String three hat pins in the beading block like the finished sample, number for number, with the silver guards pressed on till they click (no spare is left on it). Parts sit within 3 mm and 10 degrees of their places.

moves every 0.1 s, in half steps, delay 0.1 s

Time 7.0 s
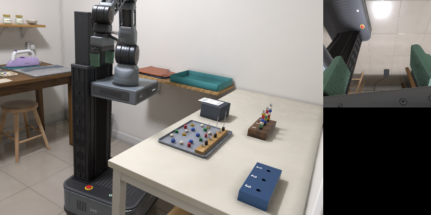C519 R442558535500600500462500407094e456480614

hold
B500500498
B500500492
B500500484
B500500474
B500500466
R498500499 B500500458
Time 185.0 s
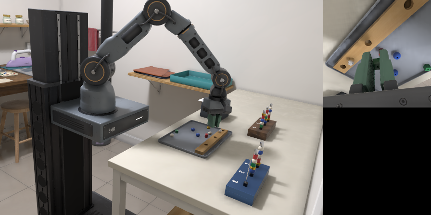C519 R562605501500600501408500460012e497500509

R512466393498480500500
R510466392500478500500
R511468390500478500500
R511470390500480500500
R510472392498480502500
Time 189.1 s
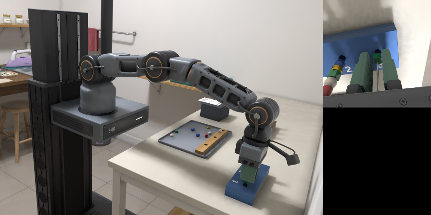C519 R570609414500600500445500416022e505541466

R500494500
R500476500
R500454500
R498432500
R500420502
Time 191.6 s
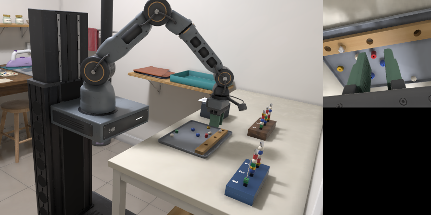C519 R563605505500600500445500416024e498501509

R496550562500500500500
R497542536
R498526516
hold
hold
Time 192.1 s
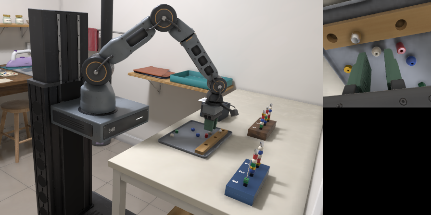C519 R562616519500600500445500416024e503505516

hold
R500512500
R500526500
R500528500
R500516498
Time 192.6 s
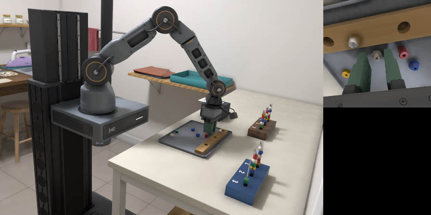C519 R562620519500600500445500416024e504507516

R500508500
R500504500
R500502500
R500500500500500500486
hold
R500500500
hold
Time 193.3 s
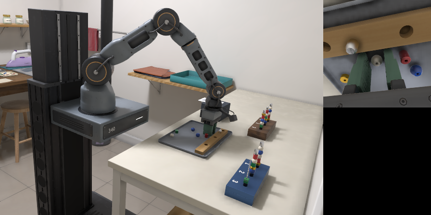C519 R562621519500600500445500416024e505508516

hold
hold
R500496500
R500480500500500500495
R501464496
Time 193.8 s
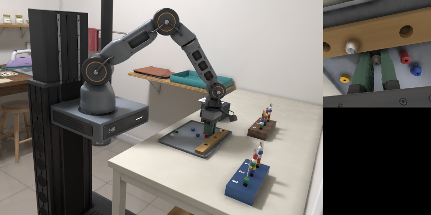C519 R562621519500600500445500416015e505508516

R501458480
R501460460
R503460434
R505458416
R507458404
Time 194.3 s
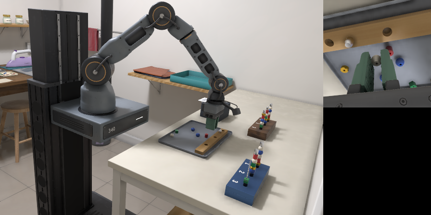C519 R562611511500600500446500416015e500503512

R507460400
R507462400
R507464400
R508466398
R508468398
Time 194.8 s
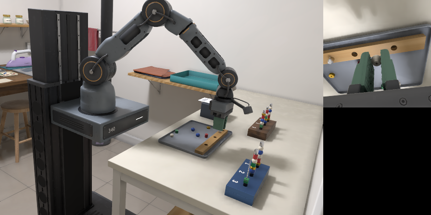C519 R564601486500600500445500416015e497501501

R508468398
R508468398
R508472398500500500500
R508472396
R508474396
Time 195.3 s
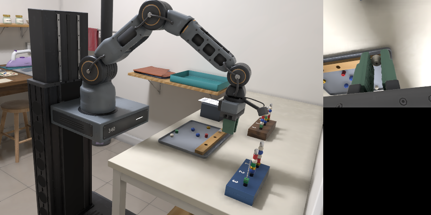C519 R566593459500600500445500416015e497504490

R508476396
R508480396
R506484396
R506490398
R507500404
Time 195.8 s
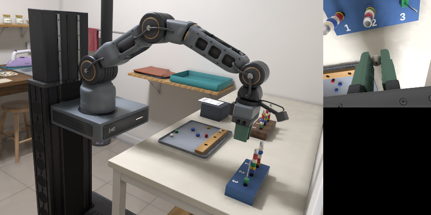C519 R568587432500600500445500416015e499515477

R506514426
R504522454
R503516480
hold
R502500498
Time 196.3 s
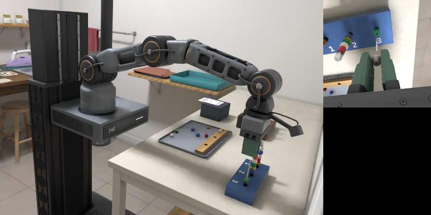C519 R568590416499600500445500416015e502530467

hold
R500500500
hold
hold
hold
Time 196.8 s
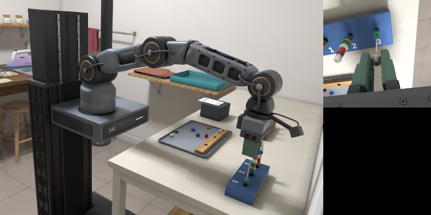C519 R569590415500600500445500416015e502530467

R500504500
R500510500
R500512500
R500512500
R500512500
R500512500
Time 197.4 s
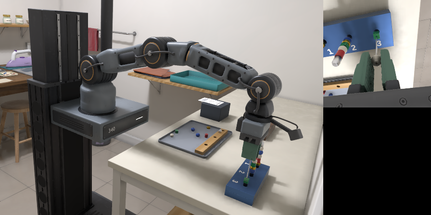C519 R569592415500600500445500416015e503531467

R500512500
R500510502
hold
R500500500
hold
hold
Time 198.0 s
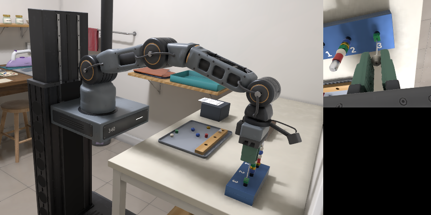C519 R569595415500600500445500416015e503531467

R500518500
R500536500
R500546500
R500542500
R500542500
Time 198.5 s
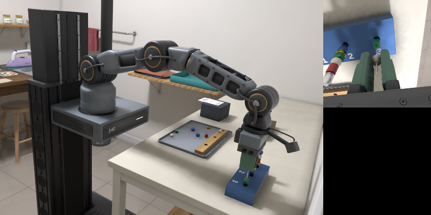C519 R569602415500600500445500416015e503534467

R500540500500500500511
R500526500
hold
hold
R500496500
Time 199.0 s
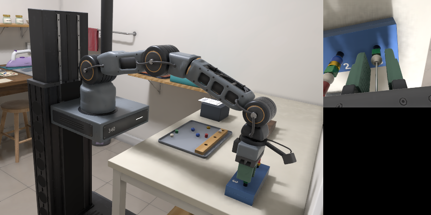C519 R568608416499600500445500416026e504537466

R500476500
R500452500
R500428500
R497420504
R495432520
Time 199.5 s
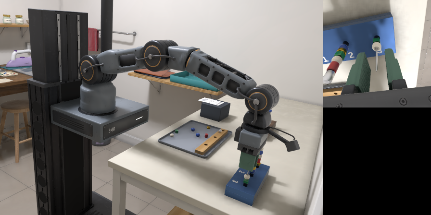C519 R569597415500600500445500416026e503533467

R492452541
R486478571
R480494592
R476508606
R475516608
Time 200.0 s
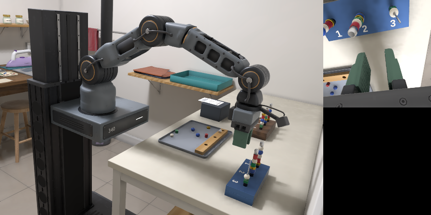C519 R565589432500600500445500416026e499515475

R478522606
R478524606
R478528606
R476530606
R476530604
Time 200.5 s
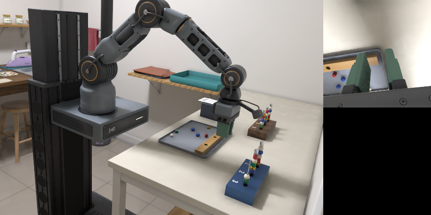C519 R560596460500600500445500416026e494502489

R478530604
R478534604
R478536604
R478536600
R478538600
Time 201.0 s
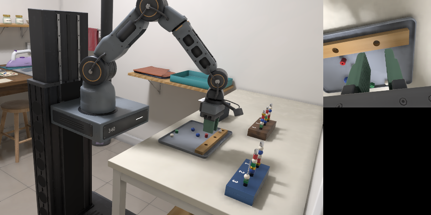C519 R554604487500600500445500416026e493497500

R481542598
R481542592
R484540573
R489532549
R495520524
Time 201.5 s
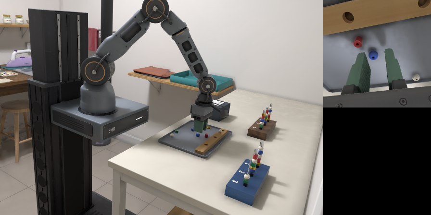C519 R549614509500600500446500416026e495498511

hold
hold
hold
hold
R500512498
R500524498
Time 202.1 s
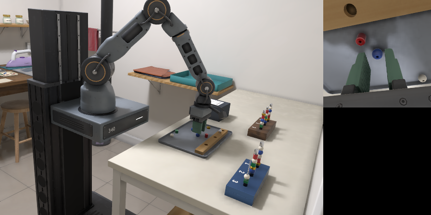C519 R549616511500600500445500416026e497499512

R500526500
R500518500
R500510500
hold
R500502500
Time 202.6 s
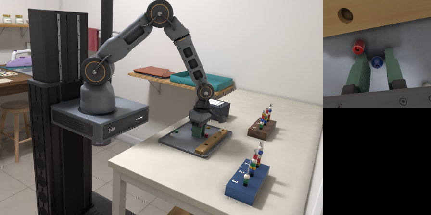C519 R549621511500600500445500416026e499502512

R500500500500500500486
hold
hold
hold
hold
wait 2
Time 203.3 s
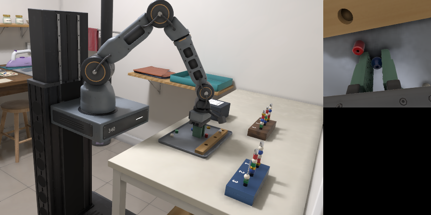C519 R549621511500600500445500416016e499502512

hold
R500498500500500500494
R500480500
R501462496
R503454478
R508458455
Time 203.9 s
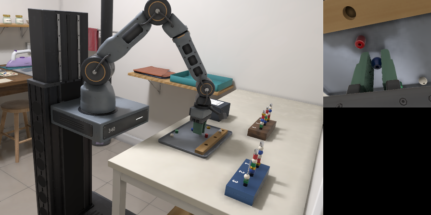C519 R549616510500600500446500416016e497500512

R516456429
R520454410
R524454400
R524458398
R524460398
